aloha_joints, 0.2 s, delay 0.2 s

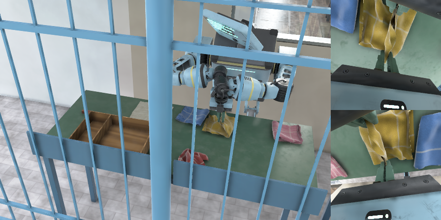R joints 118 29 -74 122 92 -94 96, 404 -51 89, 5 18 -98, -6 -98 -18, 2. L joints 126 0 -84 75 93 -102 -104, 506 -47 89, -3 8 -100, -1 100 8, 9. Torso joints 337. Base. Camera 1980 76 1170, -79 -23 -58, -28 96 0
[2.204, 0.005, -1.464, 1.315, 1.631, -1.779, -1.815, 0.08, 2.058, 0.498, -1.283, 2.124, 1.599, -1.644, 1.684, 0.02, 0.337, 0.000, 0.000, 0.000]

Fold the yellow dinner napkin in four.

[2.170, -0.095, -1.497, 1.218, 1.592, -1.753, -1.817, 0.05, 1.989, 0.626, -1.294, 2.199, 1.555, -1.586, 1.622, 0.00, 0.340, 0.000, 0.000, 0.000]
